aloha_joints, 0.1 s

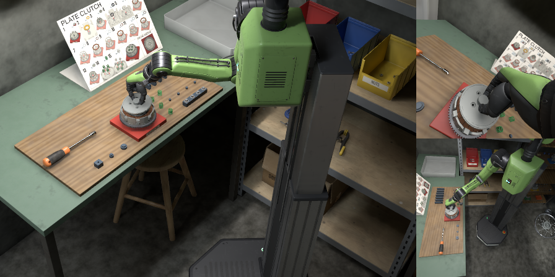R joints -5 26 114 -81 51, 441 -332 979, 2 3 -100, 75 -66 -1, 11, tips 14 29 124, 15 64 125, 7 45 62, -10 43 56. Torso joints 885. Base. Camera 318 1284 2317, -6 -72 -69, -100 5 4
[-0.092, 0.455, 1.982, -1.411, 0.887, 0.11, 0.014, 0.029, 0.124, 0.015, 0.064, 0.125, 0.007, 0.045, 0.062, -0.010, 0.043, 0.056, 0.885, 0.000, 0.000, 0.000]

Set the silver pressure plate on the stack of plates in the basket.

[-0.099, 0.450, 1.967, -1.390, 0.887, 0.00, 0.016, 0.049, 0.118, 0.018, 0.045, 0.119, 0.007, 0.045, 0.062, -0.010, 0.043, 0.056, 0.885, 0.000, 0.000, 0.000]
